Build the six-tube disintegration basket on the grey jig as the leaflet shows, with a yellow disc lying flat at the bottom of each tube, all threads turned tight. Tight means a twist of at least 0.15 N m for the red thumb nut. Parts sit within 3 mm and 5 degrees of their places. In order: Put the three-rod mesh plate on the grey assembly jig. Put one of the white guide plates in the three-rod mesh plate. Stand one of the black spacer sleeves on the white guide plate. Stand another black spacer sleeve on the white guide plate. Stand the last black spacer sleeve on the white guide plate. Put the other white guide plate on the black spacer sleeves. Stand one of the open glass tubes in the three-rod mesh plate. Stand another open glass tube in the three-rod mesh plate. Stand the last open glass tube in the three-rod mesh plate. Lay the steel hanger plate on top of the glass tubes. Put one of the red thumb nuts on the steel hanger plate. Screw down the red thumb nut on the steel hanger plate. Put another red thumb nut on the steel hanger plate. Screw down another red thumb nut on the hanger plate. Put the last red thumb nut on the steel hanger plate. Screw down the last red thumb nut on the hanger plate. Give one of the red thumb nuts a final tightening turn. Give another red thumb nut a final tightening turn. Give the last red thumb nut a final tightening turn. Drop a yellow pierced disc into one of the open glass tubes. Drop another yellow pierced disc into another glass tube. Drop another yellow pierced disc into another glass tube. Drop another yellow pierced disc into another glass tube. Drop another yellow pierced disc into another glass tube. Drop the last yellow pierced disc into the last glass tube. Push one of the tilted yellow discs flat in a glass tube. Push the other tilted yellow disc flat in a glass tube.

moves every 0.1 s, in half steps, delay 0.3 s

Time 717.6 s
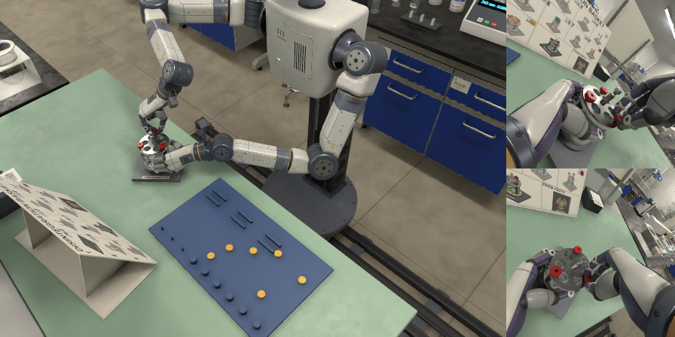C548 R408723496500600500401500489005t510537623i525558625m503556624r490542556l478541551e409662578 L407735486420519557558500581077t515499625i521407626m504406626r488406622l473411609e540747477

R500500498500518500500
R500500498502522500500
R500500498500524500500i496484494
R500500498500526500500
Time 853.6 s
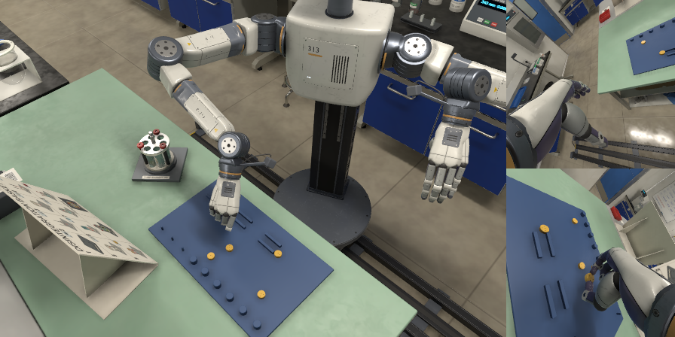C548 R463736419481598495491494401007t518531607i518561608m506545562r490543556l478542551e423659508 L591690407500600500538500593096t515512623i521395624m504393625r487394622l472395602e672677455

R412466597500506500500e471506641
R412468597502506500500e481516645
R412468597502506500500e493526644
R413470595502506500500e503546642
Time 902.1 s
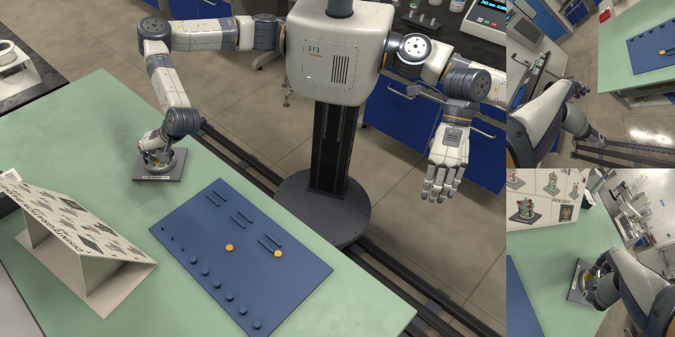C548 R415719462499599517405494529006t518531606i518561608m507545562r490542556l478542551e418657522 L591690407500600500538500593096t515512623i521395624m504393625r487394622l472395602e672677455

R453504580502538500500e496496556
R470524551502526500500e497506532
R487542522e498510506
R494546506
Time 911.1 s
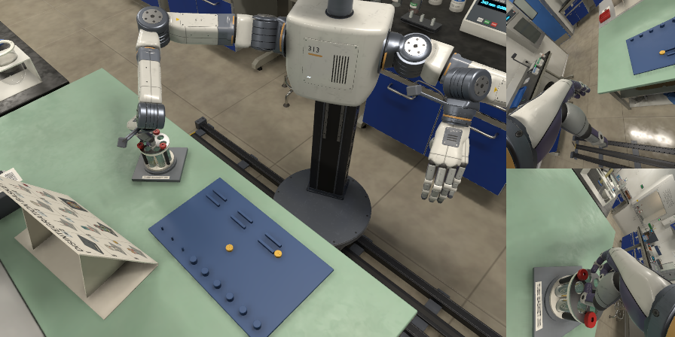C548 R400728488507598518426493567014t518527607i517566609m507545562r490543556l478542551e415659541 L591690407500600500538500593096t515512623i521395624m504393625r487394622l472395602e672677454

hold
hold
hold
Rt499499501
hold
hold
hold
hold
Rt500499501
hold
hold
hold
hold
hold
Rt501499501
hold
hold
hold
R498502500t500499500
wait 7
Rt501500500
hold
hold
hold
hold
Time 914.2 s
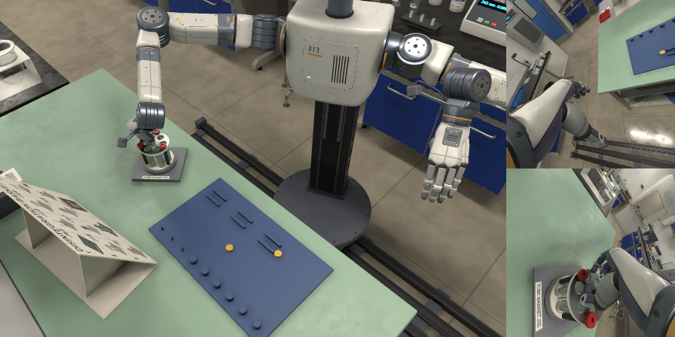C548 R400728488507598518426493567015t518525607i517566609m507545562r490543556l478542551e415659541 L591690407500600500538500593096t515512623i521395624m504393625r487394622l472395602e672677454

hold
Rt501500501
hold
hold
hold
hold
hold
Rt500501500
hold
hold
hold
Rt500499500
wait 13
Rt500500501
hold
Rt500499501
hold
hold
hold
hold
hold
hold
hold
hold
hold
hold
Rt499499500
hold
hold
hold
Rt500499501
hold
hold
hold
hold
hold
Rt501499500
hold
hold
hold
hold
Rt501500500
hold
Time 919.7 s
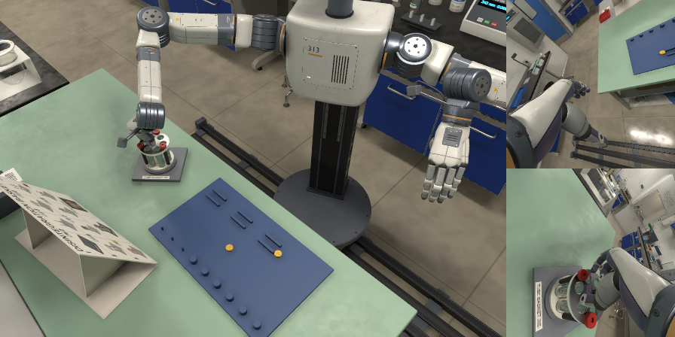C548 R400728488507598518426493567015t518525606i517566609m507545562r490543556l478542551e415659541 L591690407500600500538500593096t515512623i521395624m504393625r487394622l472395602e672677454

Rt500501500
hold
hold
hold
hold
Rt500499500
hold
hold
hold
hold
hold
hold
hold
Rt499500500
hold
hold
Rt500500501
Rt501500501
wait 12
Rt501499500
hold
R500494500t501497500i500503499m500499504r500499502l500499502
R500470500t500497500m500498507r500500504l500499503
R500442500t499499500m500498507r500499504l501497504
R502424498500498500500t499501500m500500506r500497504l501499505e504472510
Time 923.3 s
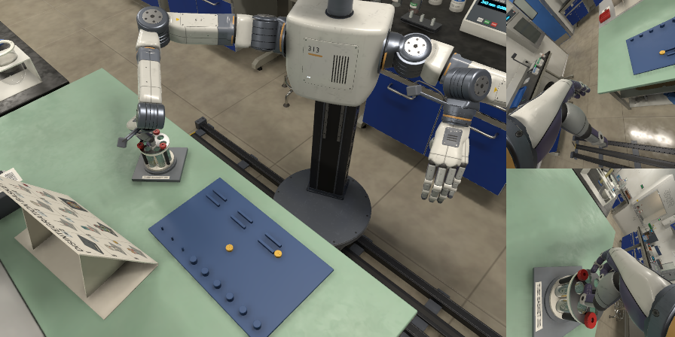C548 R400728488507598518426493567015t518525606i517567609m507545563r490543556l478542551e415659541 L591690407500600500538500593096t515512623i521395624m504393625r487394622l472395602e672677454

R512430492500494500500t499502500m500501505r500498504e508458500
R535454467500484500500r500499505l500500503e511454474
R562482442502474500500e512464450
R587502419502464500500l500500502e517472421
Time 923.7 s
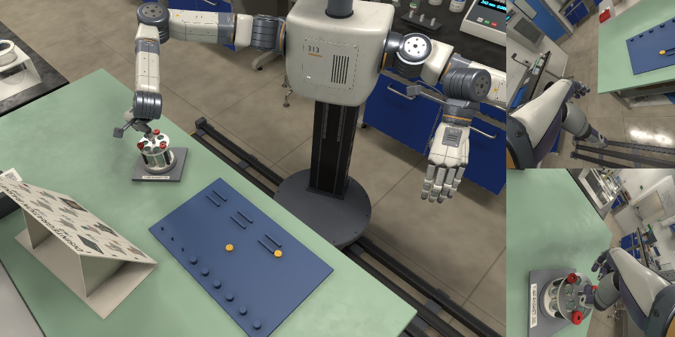C548 R400717488507598518425493566017t518524606i517569608m507543571r490540562l479539557e415656543 L591690407500600500538500593096t515512623i521395624m504393625r487394622l472395602e672677454

R601514406500460500500e523478407
R606520400498456500500e528482399
R608524400500456498500e536486395
R608528402500456498500e542492394
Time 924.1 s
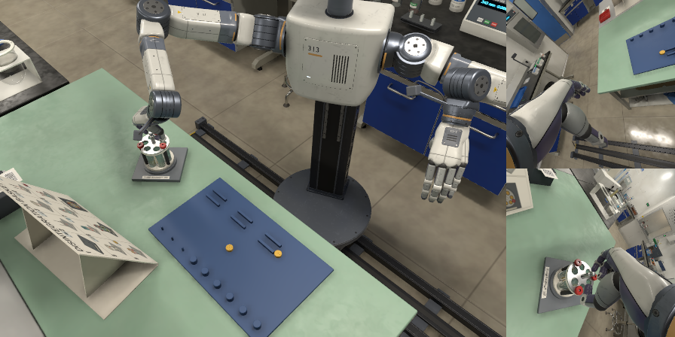C548 R413714476503598520414493551016t517525606i517569608m507544574r490540566l479539559e417649534 L591690407500600500538500593096t515512623i521395624m504393625r487394622l472395602e672677455

R606528402500456498500e548498396
R606530402498456498500e554502400
R606532402498456498500e560508402
R605532404498456500500e565512408
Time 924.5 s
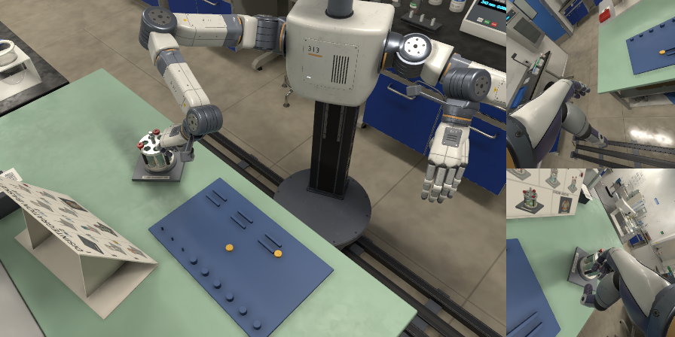C548 R436719455497598520402493520016t517525606i517569608m507544574r490540566l479539560e427646509 L591690407500600500538500593096t515512623i521395624m504393625r487394622l472395602e672677454

R604532402498454500500e571514411
R607534404498454498500e575518417
R605536404498456498500
R605538404498456498500
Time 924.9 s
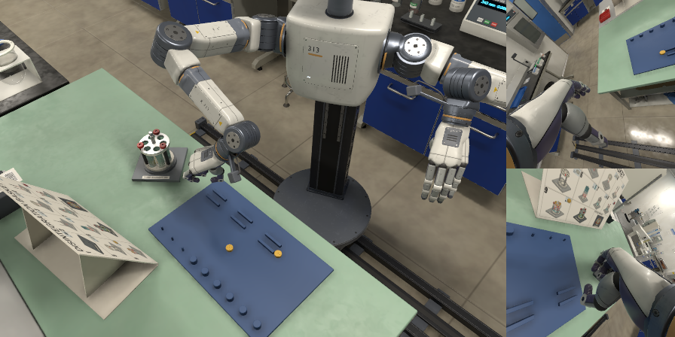C548 R454724438492598518400493494016t517525606i517569608m507544574r490540566l479539560e436647494 L591690407500600500538500593096t515512623i521395624m504393625r487394622l472395602e672677454

R604540402498456500500
R603542404498456500500e586534441
R601544406498456500500e586536449
R593546413498458498500e580540457
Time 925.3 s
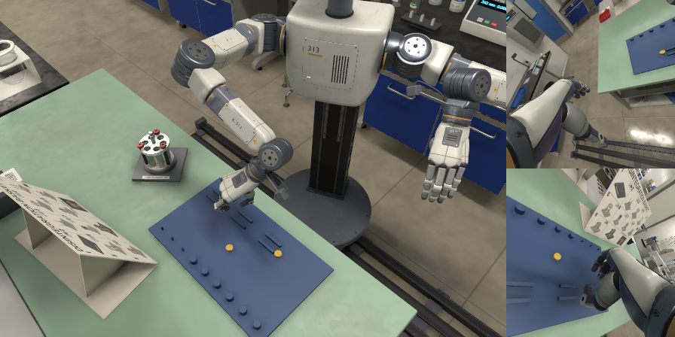C548 R475732419488598515407494465016t517525606i517569608m507544574r490540566l479539560e451652479 L591690407500600500538500593096t515512623i521395624m504393625r487394622l472395602e672677454

R581548423498462498500e563558468
R552544446498472500500e537560481
R527538471498484500500e514558491
R506522488
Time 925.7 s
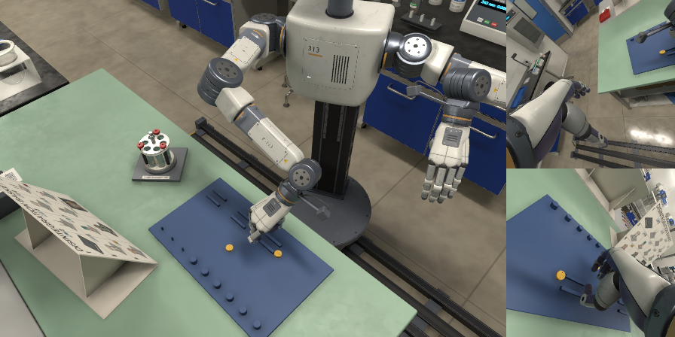C548 R495741401484598511420494440016t517525606i517569608m507544574r490540566l479539560e468659468 L591690407500600500538500593096t515512623i521395624m504393625r487394622l472395602e672677454

R500510496
hold
hold
hold
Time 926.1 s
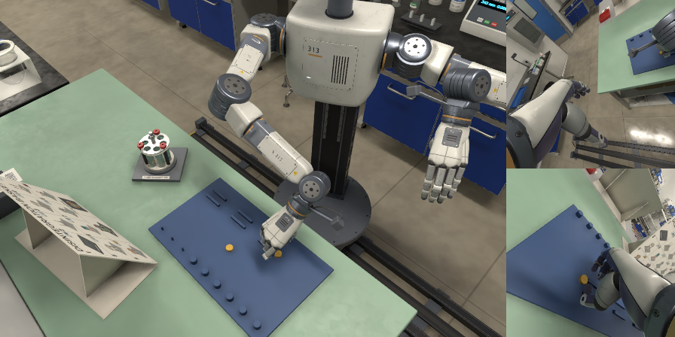C548 R500747396483598509427494432016t517525606i517569608m507544574r490540566l479539560e473670465 L591690407500600500538500593096t515512623i521395624m504393625r487394622l472395602e672677454

R498500500500498500500
hold
hold
hold
hold
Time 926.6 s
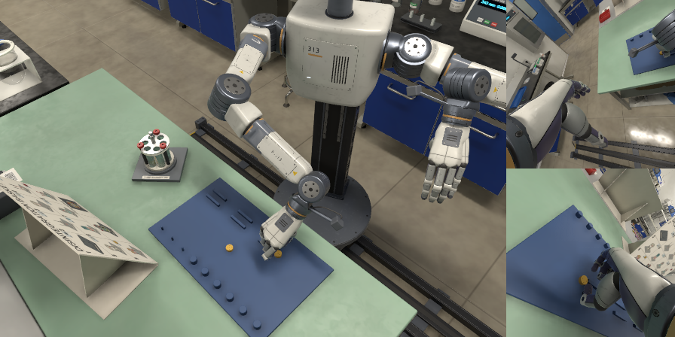C548 R500747396483598509427494431016t517525606i517569608m507544574r490540566l479539560e473670465 L591690407500600500538500593096t515512623i521395624m504393625r487394622l472395602e672677454

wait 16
R500512502
R500524502498500500500e498522502
R498530502e494534502
R498524500e492532504
R498514500
R500506500
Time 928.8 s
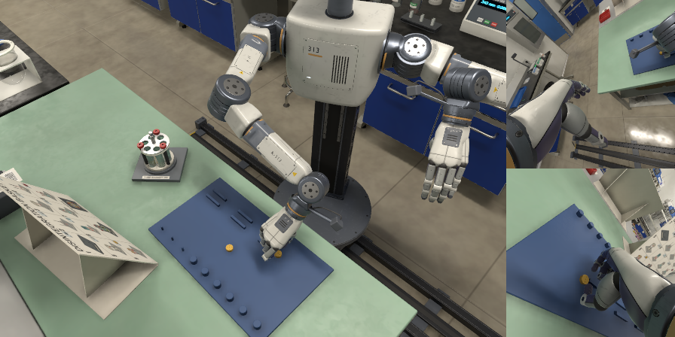C548 R500749396483598509428494431016t517525606i517569608m507544574r490540566l479539560e473671466 L591690407500600500538500593096t515512623i521395624m504393625r487394622l472395602e672677454

hold
hold
hold
hold
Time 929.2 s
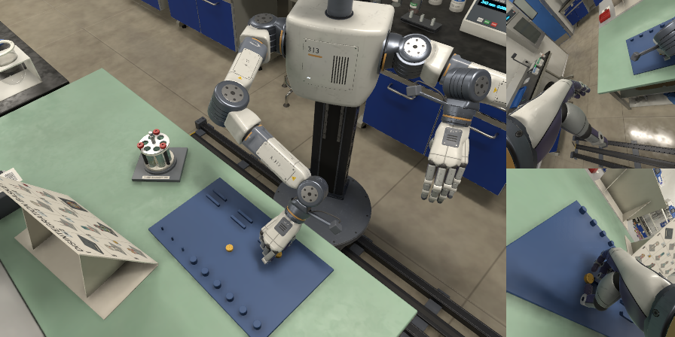C548 R500752396483598508427493431016t517525606i517569608m507544574r490540566l479539560e472676466 L591690407500600500538500593096t515512623i521395624m504393625r487394622l472395602e671678454

Rt500506500i500494500
Rt500504500i500499500
Rt500503499i500497499m500500499r500500499l500500499
Rt500501500i500495500m500500501r499500500l501500500
Rt500501500i500495500
Rt500502501i500496501r500500501
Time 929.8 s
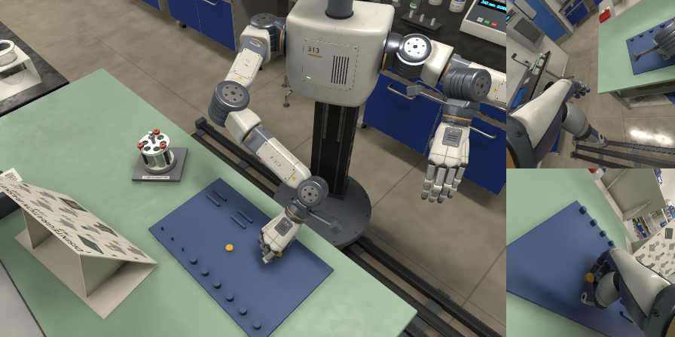C548 R500752396483598508428493431011t517529606i517567607m507544574r490540566l479539560e472676466 L591690407500600500538500593096t515512623i521395624m504393625r487394622l472395602e671678454

Rt500503500i500496500
Rt500499500i500499500
Rt501502499i501497498m500500498r500500499l500500499
Rt501505497i501495496m500500497r500500497l500500497
Rt501506497i501494497m500500497
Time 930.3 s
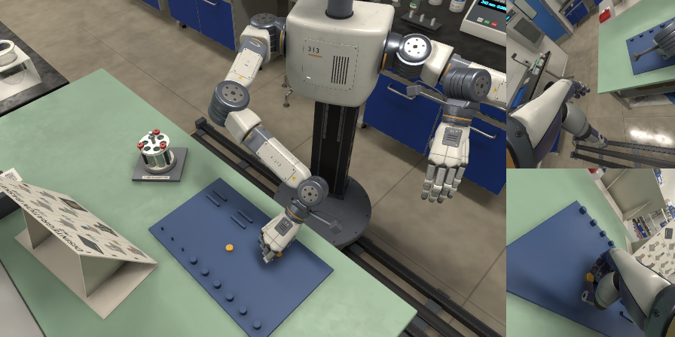C548 R500752396483598508428493431007t517531607i518562608m507544574r490540566l479539560e472676466 L591690407500600500538500593096t515512623i521395624m504393625r487394622l472395602e671678454

Rt500507497i501493497m500500497r500500497l501500497
Rm500500497r500500497
Rm500500497r500500497l501500498
Rm500500497r500500497l500500498
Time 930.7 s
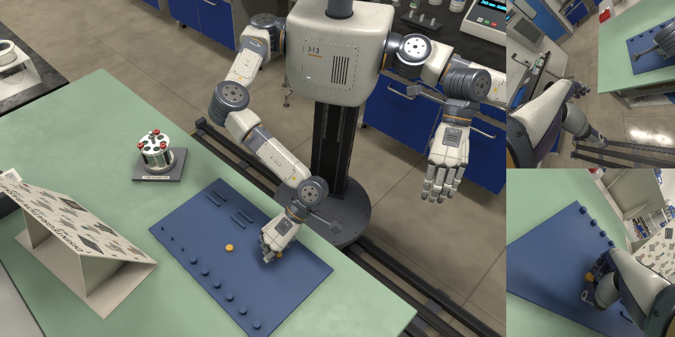C548 R500752396483598508428493431006t518531606i518561607m507544571r490540563l479539557e472676466 L591690407500600500538500593096t515512623i521395624m504393625r487394622l472395602e671678454

hold
Rm500500497r500501497l500500498
hold
Rm500500497l500501498
hold
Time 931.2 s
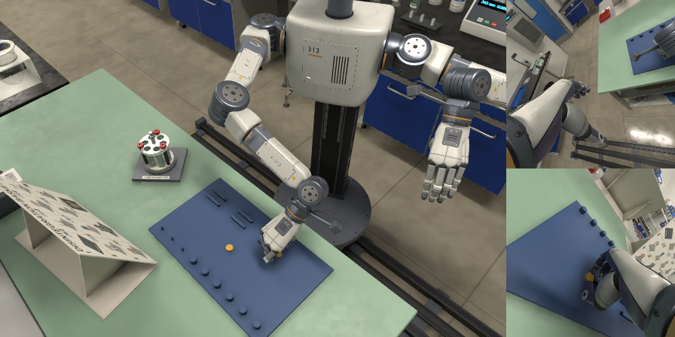C548 R500752396483598508428493431006t518532606i518561608m507544567r490540559l479539554e472676466 L591690407500600500538500593096t515512623i521395624m504393625r487394622l472395602e671678454

Rm500501498r499501499
hold
Rl500501499
Rr500501499
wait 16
R496482504500494500500
R488464512500486500500
R469450531500470500500
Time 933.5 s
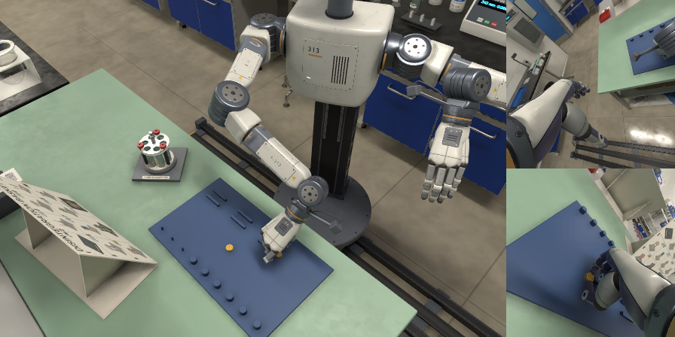C548 R500752396483598508428493431006t518532606i518561608m507545563r490542556l478541551e472676466 L591690407500600500538500593096t515512623i521395624m504393625r487394622l472395602e671678454

R450452554500454500500e390440554
R435452572500442498500e367436579
R429454581502436498500e367440597
R425456583502434500500e370450617
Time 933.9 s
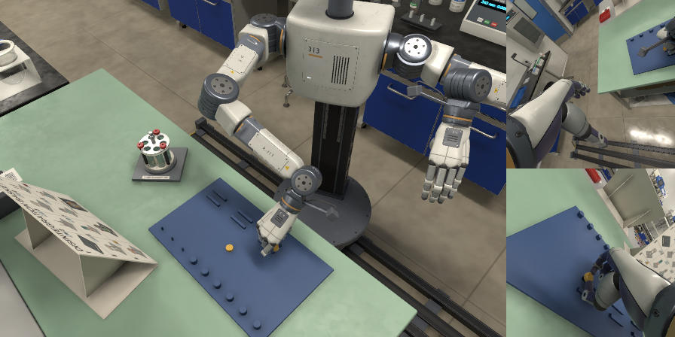C548 R496746400482598506437493422006t518532606i518561608m507545563r490542556l478541551e465671468 L592690407500600500538500593096t515512623i521395624m504393625r487394622l472395602e671678454

R423456585502432500500e379454635
R425460585502432500500e391466646
R423462585502432498500e408474655
R423464585502434498500e428476657
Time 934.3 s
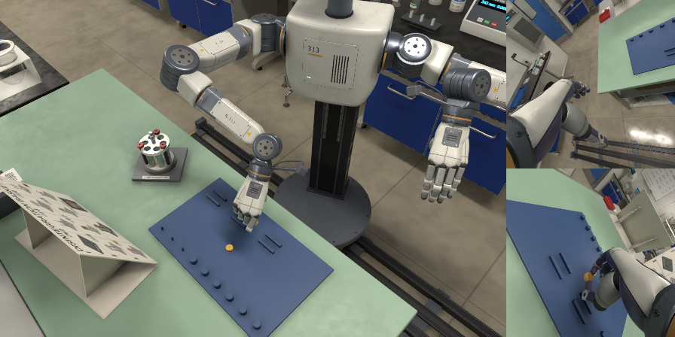C548 R482737415481598498476493403006t518532606i518561608m507545563r490542556l478541551e440660486 L591690407500600500538500593096t515512623i521395624m504393625r487394622l472395602e672677455

R425466583502436498500e448474654
R435470570500442500500e471470627
R444474558500452500500e484480603
R448476550500458500500e485506591
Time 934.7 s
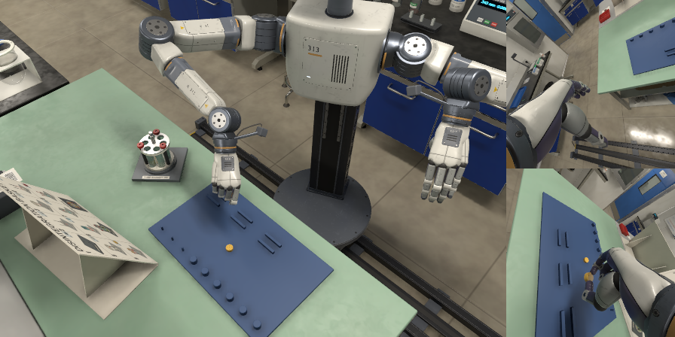C548 R467729431484598491521494402006t518532606i518561608m507545563r490542556l478541551e421653515 L591690407500600500538500593096t515512623i521395624m504393625r487394622l472395602e672677455

R448478550502458498500e483538589
R446478554502456498500e485560585
R442478558502452500500e489566582
R434476568502446502500e497558570
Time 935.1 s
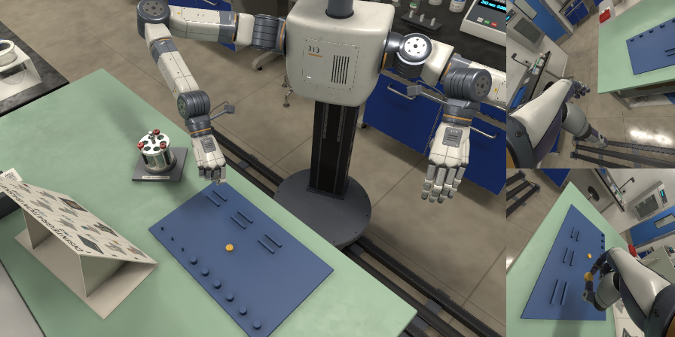C548 R456723444489598485554494416006t518532606i518561608m507545563r490542556l478541551e415653542 L591690407500600500538500593096t515512623i521395624m504393625r487394622l472395602e672677455

R427472577502438500500
R421470583500432500500
R419470585500430500500
R419472585502430500500
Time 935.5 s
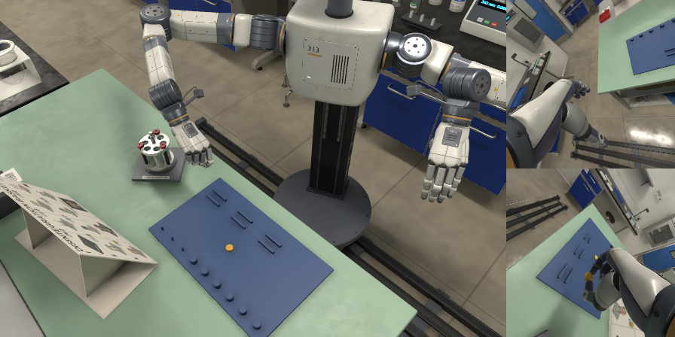C548 R445719455493598483576494436006t518532606i518561608m507545563r490542556l478541551e414662554 L591690407500600500538500593096t515512623i521395624m504393625r487394622l472395602e672677455

R417472585504432500500
R419476583504432500500
R417478583502432502500
R425488577502438502500e497490482
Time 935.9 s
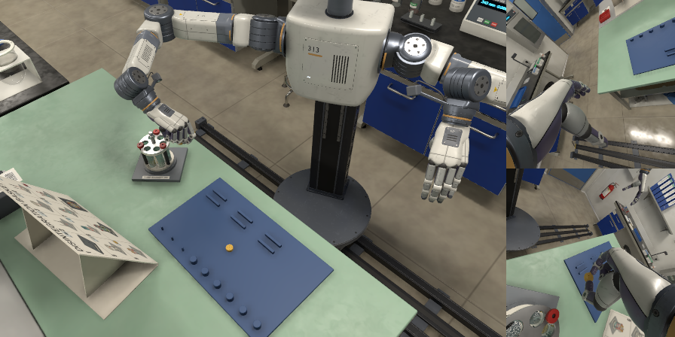C548 R428713473503598481598493482006t518532606i518561608m507545563r490542556l478541551e415666563 L591690407500600500538500593096t515512623i521395624m504393625r487394622l472395602e672677455

R434498566504446502500e497488482
R458528544504464502500
R479558521504480502500
R492570506
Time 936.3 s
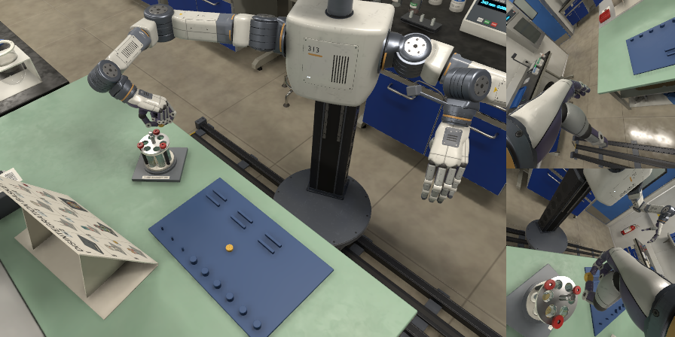C548 R416710487510598482598493519006t518532606i518561608m507545563r490542556l478541551e415666562 L591690407500600500538500593096t515512623i521395624m504393625r487394622l472395602e672677455

R498560500
R498538500
hold
R500502500
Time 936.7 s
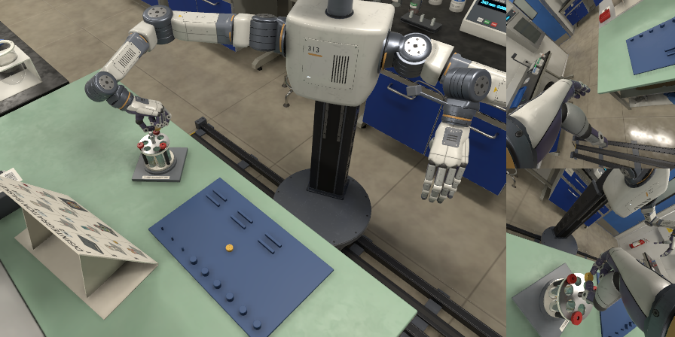C548 R412720491512598485595493531006t518532606i518561607m507545563r490542556l478541551e415666560 L591690407500600500538500593096t515512623i521395624m504393625r487394622l472395602e672677455

hold
hold
hold
hold
hold
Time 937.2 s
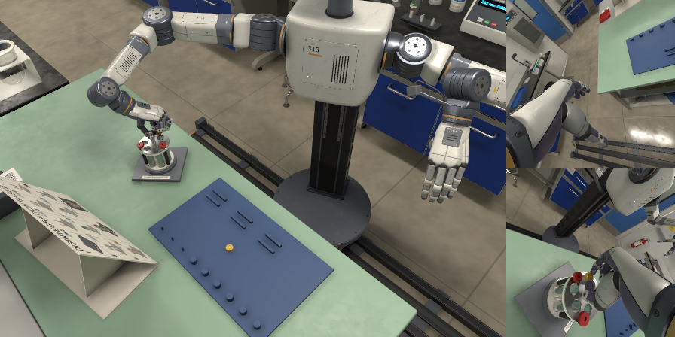C548 R412723491511598485595494531006t518532606i518561607m507545563r490542556l478541551e414667560 L591690407500600500538500593096t515512623i521395624m504393625r487394622l472395602e672677455

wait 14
Rt500506496i501494498r500501500
hold
hold
hold
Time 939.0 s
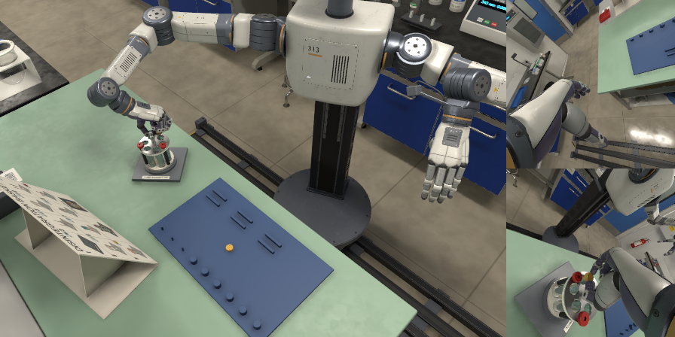C548 R412723491511598485595494531006t518532606i518561607m507545563r490542556l478541551e415667560 L591690407500600500538500593096t515512623i521395624m504393625r487394622l472395602e672677455

hold
hold
hold
hold
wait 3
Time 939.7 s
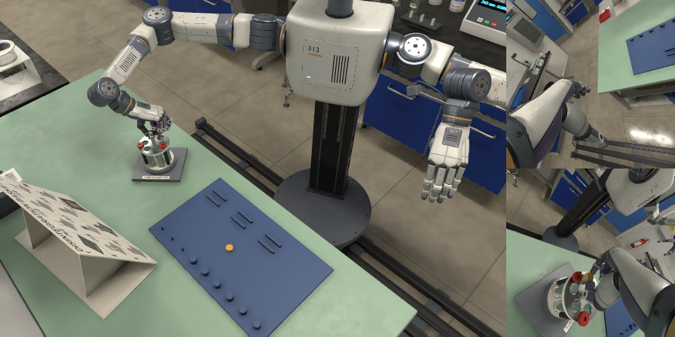C548 R412723491511598485595494531006t518532606i518561608m507545563r490543556l478541551e415667560 L591690407500600500538500593096t515512623i521395624m504393625r487394622l472395602e672677455

hold
hold
hold
hold
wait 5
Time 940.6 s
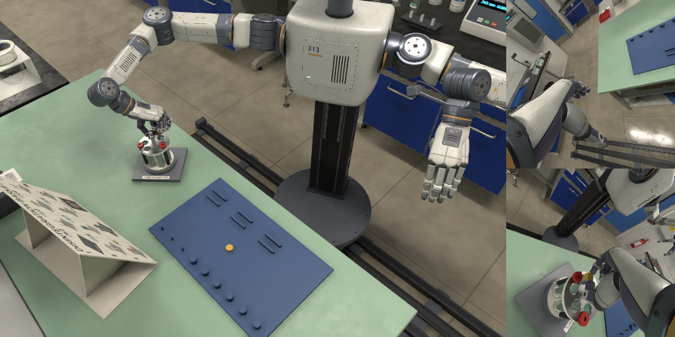C548 R412723491511598485595494531006t518532606i518562608m507545563r490543556l478541551e415667560 L591690407500600500538500593096t515512623i521395624m504393625r487394622l472395602e672677455

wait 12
Ri502492497
hold
hold
hold
R500502500494500498500
R500502500488500496500
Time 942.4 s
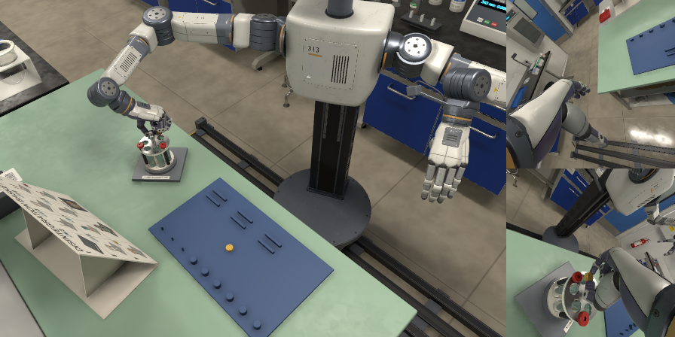C548 R412723491511598485595494531006t518532606i519562609m507545563r490543556l478541551e415667560 L591690407500600500538500593096t515512623i521395624m504393625r487394622l472395602e672677455

R500502502486500495500
R500502502488500494500
R500504500
R500506498
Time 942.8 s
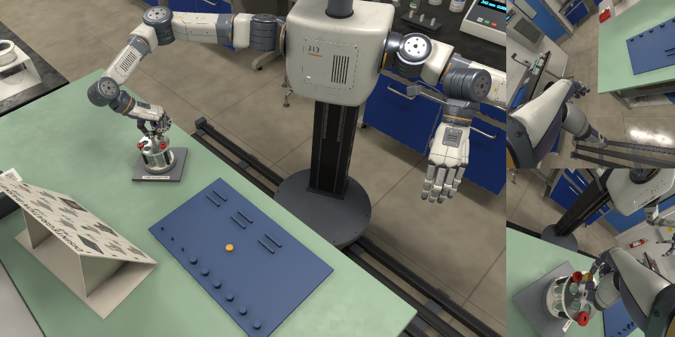C548 R412723491513597481595494531006t518532606i519562609m507545563r490543556l478541551e415668562 L591690407500600500538500593096t515512623i521395624m504393625r487394622l472395602e672677455

R500508498
R500510500
R500510502
R500510502
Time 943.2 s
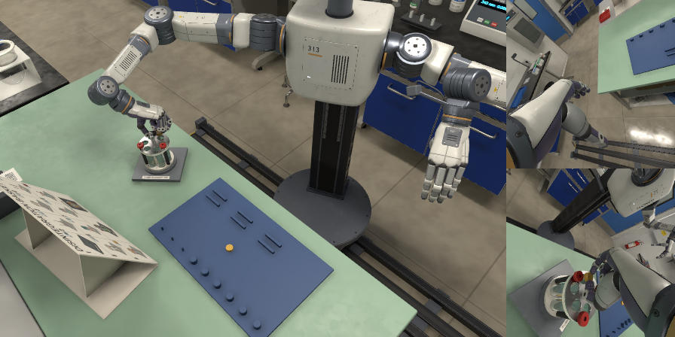C548 R412724491515596477595493532006t518532606i519562609m507545563r490543556l478541551e415668562 L591690407500600500538500593096t515512623i521395624m504393625r487394622l472395602e672677455

R500508500
R500508500
R500508500
R500510500
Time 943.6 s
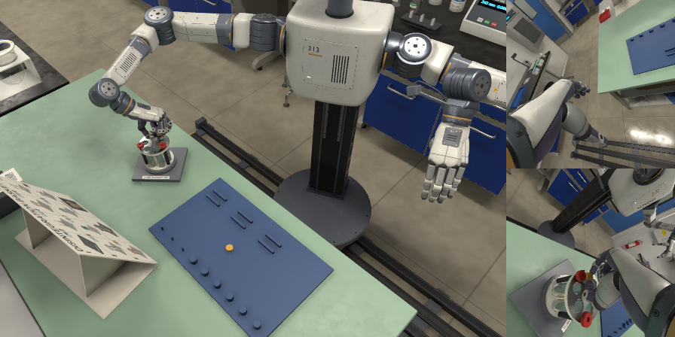C548 R412726491515596477595493531006t518532606i519562609m507545563r490543556l478541551e415669562 L591690407500600500538500593096t515512623i521395624m504393625r487394622l472395602e672677455

R500510500
R500508500
Rt501505498i501492496
R498500500
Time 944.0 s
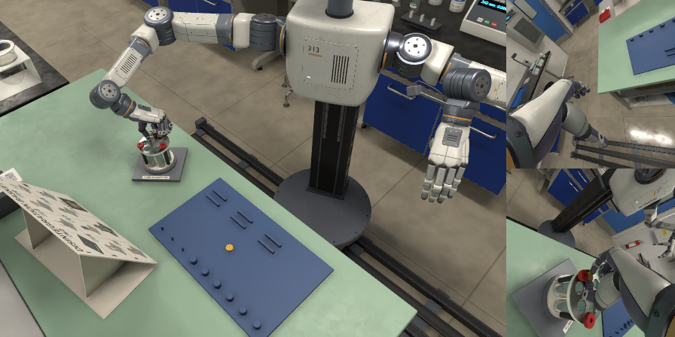C548 R412727491515596477595493532006t518532606i519562609m507545563r490543556l478541551e415669562 L591690407500600500538500593096t515512623i521395624m504393625r487394622l472395602e672677455

hold
hold
hold
hold
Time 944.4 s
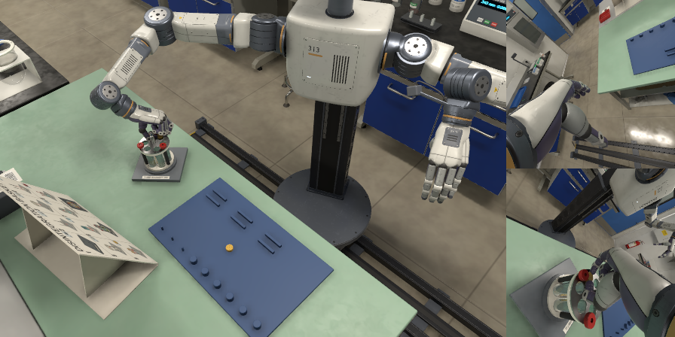C548 R412728491515596477595493532006t517532606i519561608m507545563r490543556l478541551e415669562 L591690407500600500538500593096t515512623i521395624m504393625r487394622l472395602e672677455

hold
hold
hold
hold
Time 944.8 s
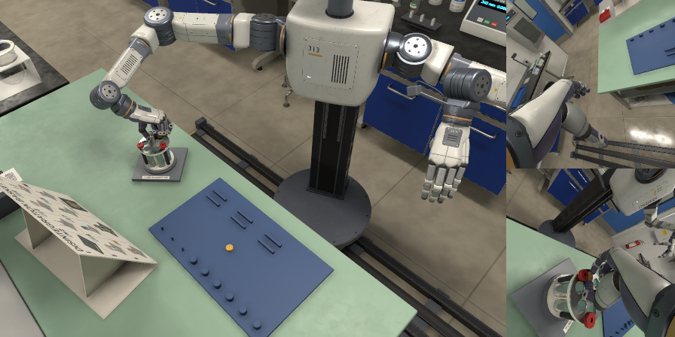C548 R412728491515596477595493532006t518532606i519561608m507545563r490543556l478541551e415669562 L591690407500600500538500593096t515512623i521395624m504393625r487394622l472395602e672677455

hold
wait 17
Rt501503499i500496499
Rt500501500i500499500
Rt500498500i500502500
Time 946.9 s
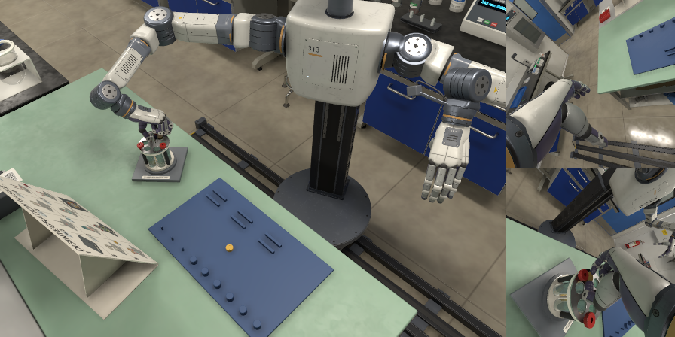C548 R412728491515596477595493531006t518532606i519561608m507545563r490543556l478541551e415669562 L591690407500600500538500593096t515512623i521395624m504393625r487394622l472395602e672677455

Rt500495501i500504499
Rt500495500i500504499
R500500500t500496501i500503500
Rt500497500
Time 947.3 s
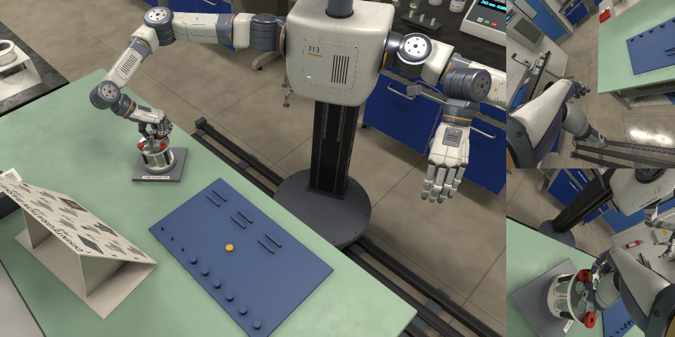C548 R412728491515596477595493531008t518531606i519563608m507545563r490543556l478541551e415669562 L591690407500600500538500593096t515512623i521395624m504393625r487394622l472395602e672677455

hold
hold
hold
Rt500501500
